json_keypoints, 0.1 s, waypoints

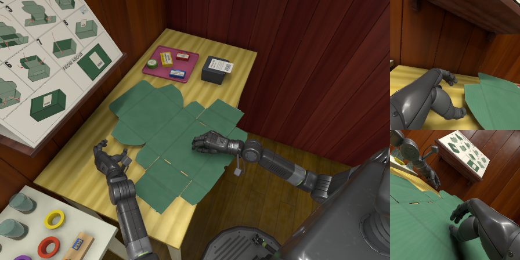R 508 -42 21, 57 37 -74, 62 40 67, 9, tips 16 38 123, 24 62 125, 6 62 125, -10 40 66, -22 39 59. L 691 226 60, 62 -61 -49, -77 -59 -24, 66, tips 15 -6 124, 24 -87 126, 7 -87 125, -10 -40 66, -22 -39 60. Base. Camera 145 308 852, 43 -39 -81, -63 -77 4
{"right": {"points": [439.8, -85.9, 109.5, 498.8, -47.9, 11.0, 516.7, -36.2, 30.6], "thumb": [15.5, 37.6, 122.6], "index": [23.6, 61.5, 124.9], "middle": [6.1, 61.6, 125.4], "ring": [-9.8, 39.9, 66.1], "little": [-21.5, 39.3, 59.2]}, "left": {"points": [617.2, 299.5, 119.3, 658.2, 200.6, 50.3, 724.4, 251.0, 70.6], "thumb": [15.2, -6.2, 124.4], "index": [23.8, -86.7, 125.9], "middle": [6.8, -86.9, 125.2], "ring": [-10.0, -40.0, 66.2], "little": [-21.5, -39.2, 59.8]}, "base": [0.0, 0.0, 0.000]}

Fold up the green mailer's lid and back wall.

{"right": {"points": [440.7, -85.6, 106.6, 494.2, -50.6, 2.6, 521.8, -32.5, 32.4], "thumb": [14.4, 21.9, 126.2], "index": [23.6, 61.7, 124.9], "middle": [6.1, 61.8, 125.5], "ring": [-9.9, 39.9, 65.3], "little": [-20.5, 39.4, 59.3]}, "left": {"points": [618.1, 298.5, 120.5, 658.6, 200.0, 50.4, 725.3, 250.3, 71.0], "thumb": [15.2, -6.4, 124.4], "index": [23.7, -87.3, 125.3], "middle": [5.8, -87.1, 125.3], "ring": [-10.0, -40.1, 65.4], "little": [-20.4, -39.2, 59.9]}, "base": [0.0, 0.1, 0.000]}
